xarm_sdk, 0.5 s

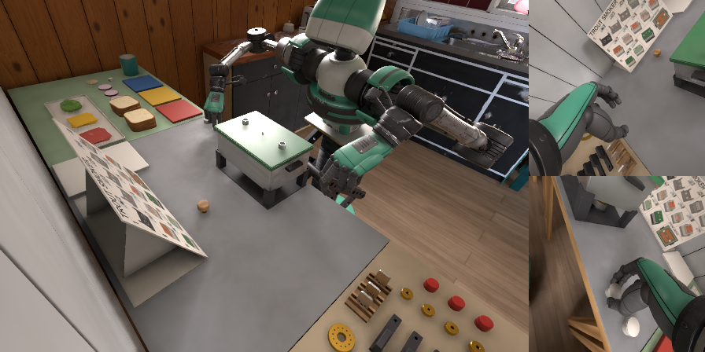R 439 -269 17, 0 0 -100, 64 77 0, 25, tips 15 25 124, 24 65 126, 7 65 125, -10 41 64, -21 39 58. L 485 405 231, 0 0 -100, -97 26 0, 45, tips 15 -17 124, 24 -77 125, 6 -76 126, -10 -40 66, -21 -39 60. Base. Camera 904 668 638, -47 -60 -65, -82 57 7
right.set_servo_cartesian([438.9, -268.6, 16.6, -179.9, -0.2, 140.4])
right.set_gripper_position(223)
right.move_thumb(15.3, 25.0, 124.4)
right.move_index(23.9, 64.7, 125.7)
right.move_middle(6.6, 65.5, 125.5)
right.move_ring(-9.7, 40.6, 64.0)
right.move_little(-21.0, 39.1, 57.5)
left.set_servo_cartesian([484.8, 405.3, 230.8, -180.0, 0.1, -105.1])
left.set_gripper_position(395)
left.move_thumb(15.0, -17.0, 124.3)
left.move_index(23.7, -76.7, 125.4)
left.move_middle(6.2, -76.5, 125.5)
left.move_ring(-9.6, -40.0, 66.0)
left.move_little(-21.4, -39.1, 59.6)
base.move(0.0, 0.0, 0.0)

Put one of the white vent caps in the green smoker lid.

right.set_servo_cartesian([439.5, -268.7, 74.6, -179.9, -0.2, 140.4])
right.set_gripper_position(84)
right.move_thumb(16.3, 41.0, 120.5)
right.move_index(22.8, 58.3, 123.6)
right.move_middle(5.6, 57.5, 122.5)
right.move_ring(-9.7, 40.5, 59.6)
right.move_little(-20.2, 39.7, 54.0)
left.set_gripper_position(393)
left.move_thumb(14.9, -17.3, 124.3)
left.move_index(23.4, -77.2, 125.3)
left.move_middle(6.2, -76.4, 125.6)
left.move_ring(-9.6, -40.0, 66.2)
left.move_little(-21.2, -39.3, 59.5)
